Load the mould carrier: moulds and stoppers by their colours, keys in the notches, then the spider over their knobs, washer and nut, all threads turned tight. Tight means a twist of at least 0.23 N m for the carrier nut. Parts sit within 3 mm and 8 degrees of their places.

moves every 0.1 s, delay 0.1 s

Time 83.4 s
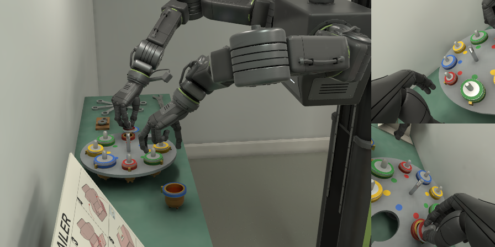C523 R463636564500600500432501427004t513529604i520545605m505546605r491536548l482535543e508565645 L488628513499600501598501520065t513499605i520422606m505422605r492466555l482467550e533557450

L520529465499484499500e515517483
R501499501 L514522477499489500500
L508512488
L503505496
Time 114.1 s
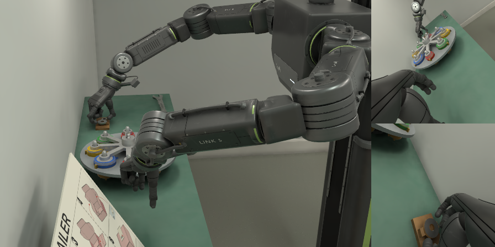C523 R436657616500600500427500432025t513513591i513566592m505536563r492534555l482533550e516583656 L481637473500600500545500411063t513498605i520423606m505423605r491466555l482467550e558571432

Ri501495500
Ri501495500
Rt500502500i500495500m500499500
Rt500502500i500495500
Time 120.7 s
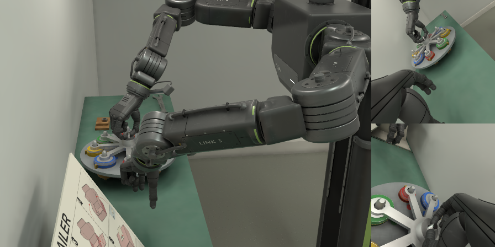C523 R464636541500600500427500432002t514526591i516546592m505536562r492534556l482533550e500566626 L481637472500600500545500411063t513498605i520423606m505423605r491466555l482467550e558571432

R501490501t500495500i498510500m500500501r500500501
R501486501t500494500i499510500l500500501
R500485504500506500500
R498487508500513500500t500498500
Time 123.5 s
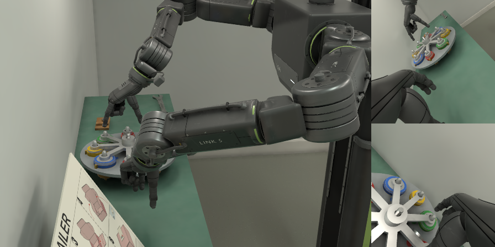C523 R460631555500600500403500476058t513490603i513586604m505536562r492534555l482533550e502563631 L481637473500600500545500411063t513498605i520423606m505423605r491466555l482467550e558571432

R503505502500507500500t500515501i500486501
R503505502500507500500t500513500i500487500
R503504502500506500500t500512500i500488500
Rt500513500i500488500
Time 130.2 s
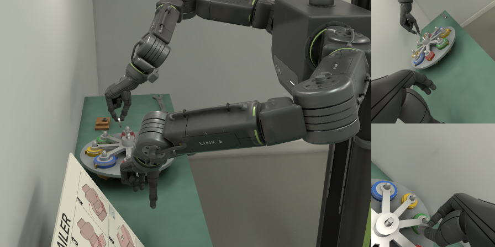C523 R458627555500600500401500486000t513533604i514546605m505538553r491536547l482535543e501561629 L481637473500600500545500411063t513498605i520423606m505423605r491466555l482467550e558572432

R500499505500500502500
R498499509499500505500
R496499519499500509500
R493500529498500512500
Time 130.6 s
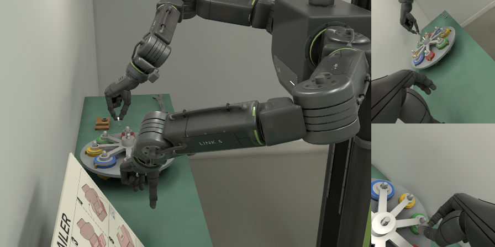C523 R457627556498600500401498486000t513534604i514546605m505538553r491536547l482535543e502561630 L481637472500600500545500411063t513498605i520423606m505423605r491466555l482467550e558572432

R490500540498501515500
R488501548498501517500e517508539
R486503553498501519500
R485505556498501519500t501507498i501492497
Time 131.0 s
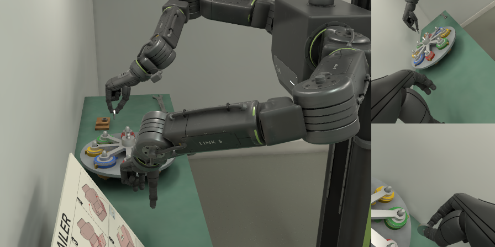C523 R452627571478597498403478487000t513534604i514546605m505538553r491536547l482535543e506564642 L481637473500600500545500411063t513498605i520423606m505423605r491466555l482467550e558572432

R484509558498501520500
R484512559497500520500e529524539 Le498500502
R485517557497500521500e529524533
R486520554497501521500
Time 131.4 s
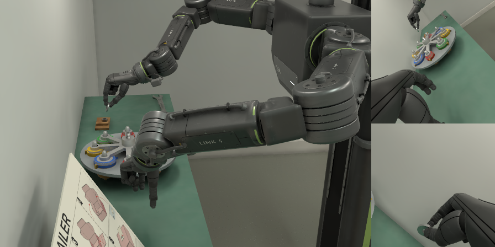C523 R446630589458590495410457489000t513533604i514545605m505538553r491536547l482535543e516571657 L481637473500600500545500411063t513498605i520423606m505423605r491466555l482467550e558572432

R487524549498501520500
R488527544498501519500
R490528537498500518500
R493527530498500517500
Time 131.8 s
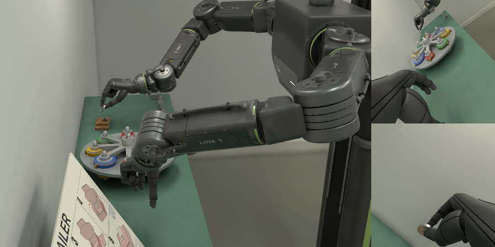C523 R440639609435576493425434492000t513533604i514545605m505538553r491536547l482535543e524581665 L481637473500600500545500411063t513498605i520423606m505423605r491466555l482467550e558572432

R496524522499500514500e499520494
R497519515499500511500
R499512507499500508500
R500507503
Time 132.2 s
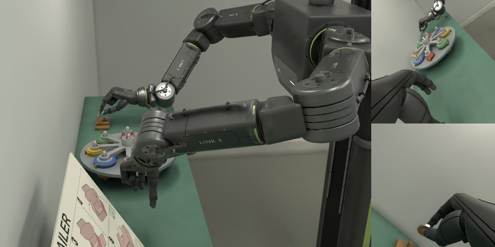C523 R438646616424565492436424493000t513533604i514545605m505538553r491536547l482535543e525588664 L481637473500600500545500411063t513498605i520423606m505423605r491466555l482467550e558572432

R501503501
hold
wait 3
R501499499
hold
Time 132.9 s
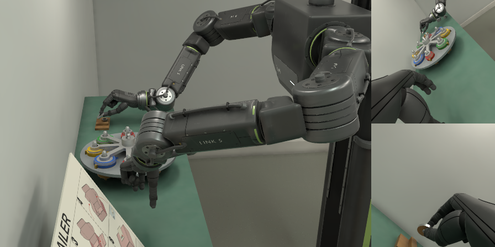C523 R437648617422562491439421493000t513533604i514545605m505538553r491536547l482535543e525590663 L481637473500600500545500411063t513498605i520423606m505423605r491466555l482467550e558572432

R501499499
hold
hold
hold
R499502499500505501500
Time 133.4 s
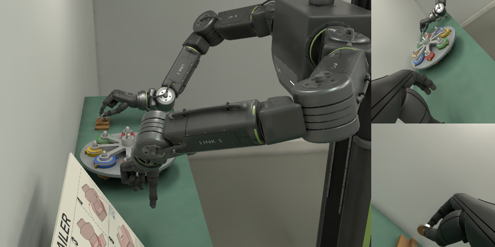C523 R437648616422562491439421493000t513533604i514545605m505538553r491536547l482535543e525590663 L481637473500600500545500411063t513498605i520423606m505423605r491466555l482467550e558572432

R498505498500509501500
R499507498500508500500
R500506499
R500505500
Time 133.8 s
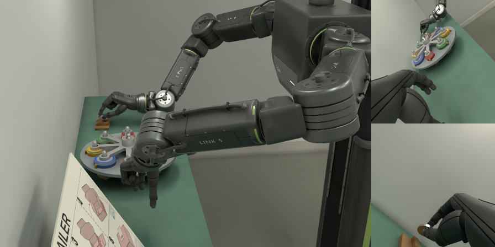C523 R437650616421561496439421497000t513533604i514545605m505538553r491536547l482535543e523593661 L481637473500600500545500411063t513498605i520423606m505423605r491466555l482467550e558572432

R501503500
R501502500
hold
hold
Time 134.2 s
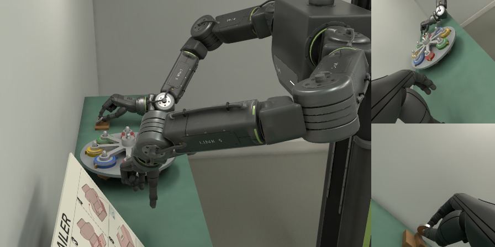C523 R437652616421562498438421498000t513533604i514545605m505538553r491536547l482535543e523594660 L481637473500600500545500411063t513498605i520423606m505423605r491466555l482467550e558572432

R501500500t501505499i501494498
Rt500502499i500498499
Rt500499500i500501500
Ri500502500
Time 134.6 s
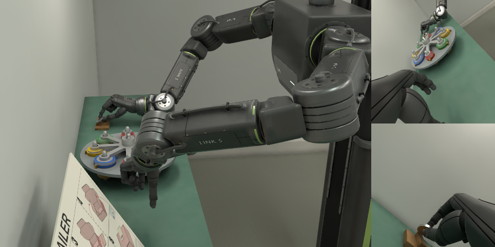C523 R437652616421562498438421498000t513533604i514545605m505538553r491536547l482535543e523594660 L481637473500600500545500411063t513498605i520423606m505423605r491466555l482467550e558572432

Rt500498500i500502500
Rt500498500i499502500
Rt500497500i499503500
Ri500502500
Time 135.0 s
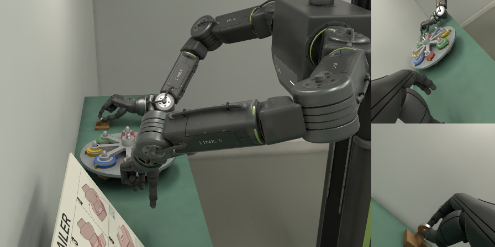C523 R437652616421562498438421498000t513531604i514548605m506538553r491536547l482535543e523594660 L481637473500600500545500411063t513498605i520423606m505423605r491466555l482467550e558572432

hold
hold
hold
hold
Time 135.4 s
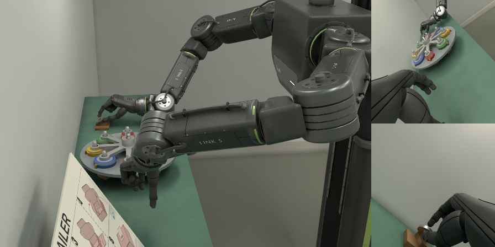C523 R437652616421562498438421498003t512528604i514550605m506538553r491536547l482535543e523594660 L481637473500600500545500411063t513498605i520423606m505423605r491466555l482467550e558572432

hold
R502498501
R503498501
R504497501
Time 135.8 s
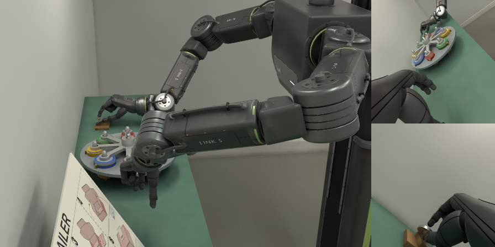C523 R437652616421562498438421498003t512528604i514550605m506538553r491536547l482535543e523594660 L481637473500600500545500411063t513498605i520423606m505423605r491466555l482467550e558572432

R505498500
R505499500
R505500501
R505500501
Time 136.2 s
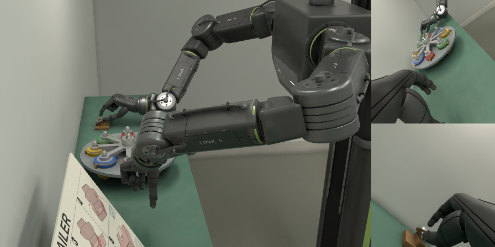C523 R438651616421562498438421498003t512528604i514550605m506538553r491536547l482535543e524593661 L481637473500600500545500411063t513498605i520423606m505423605r491466555l482467550e558572432

R505500501i499501500m500499502r500499502l500499502
R506501501t500499500m500499503r501498503l501498503
R506500500i499502500m500499506r500499505l501499504
R506500500m500500504
